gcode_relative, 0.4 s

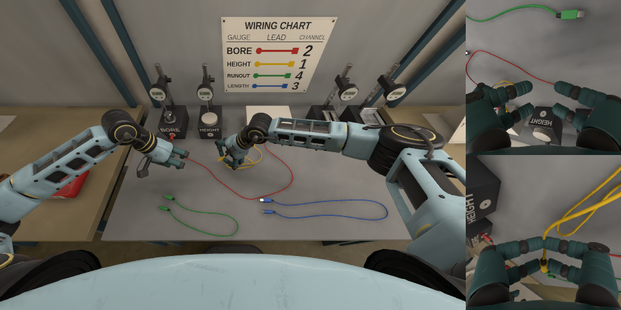R 467 31 69, 12 48 -87, -72 -57 -41, 0, tips 19 -5 107, 19 6 107, -19 11 108, -19 -11 108. L 412 190 116, 10 -32 -94, 31 91 -28, 26, tips 19 21 109, 19 -21 109, -19 -21 109, -19 21 109. Base. Head 0 57. Camera 123 1 618, 54 0 -84, 0 -100 0

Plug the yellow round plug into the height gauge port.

T1 G91 G1 X4.5 Y9.4 Z-8.0 A0.3 B3.5 C-32.3 S0.0
T2 G91 G1 X6.6 Y81.7 Z-3.9 A14.7 B-12.0 C0.9 S26.1
